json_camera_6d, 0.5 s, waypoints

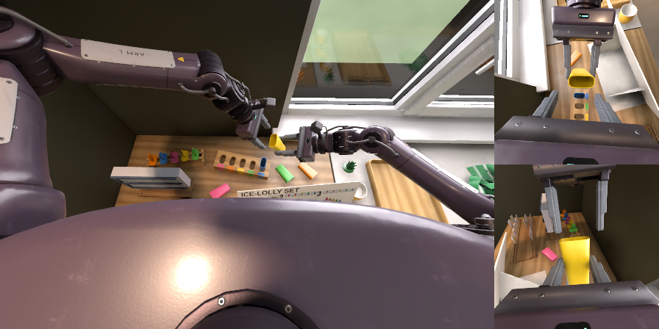R 115 -66 641, -84 0 55, 19 -93 30, 46. L 57 -97 610, 50 36 78, -25 93 -27, 68. Base. Head 0 66. Camera 844, 0 -40 -92
{"right": {"position": [0.115, -0.066, 0.641], "rotation": [-0.515, -0.355, -0.780, 0.193, -0.935, 0.298], "gripper": 0.046}, "left": {"position": [0.057, -0.097, 0.610], "rotation": [0.828, 0.056, -0.558, -0.247, 0.930, -0.273], "gripper": 0.068}, "base": [0.000, 0.000, 0.000], "head": [0.001, 1.154]}

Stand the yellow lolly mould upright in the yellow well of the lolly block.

{"right": {"position": [0.117, -0.070, 0.656], "rotation": [-0.531, -0.354, -0.769, 0.250, -0.933, 0.257], "gripper": 0.036}, "left": {"position": [0.072, -0.097, 0.598], "rotation": [0.807, 0.053, -0.589, -0.247, 0.935, -0.254], "gripper": 0.068}, "base": [0.000, 0.000, 0.000], "head": [0.001, 1.153]}
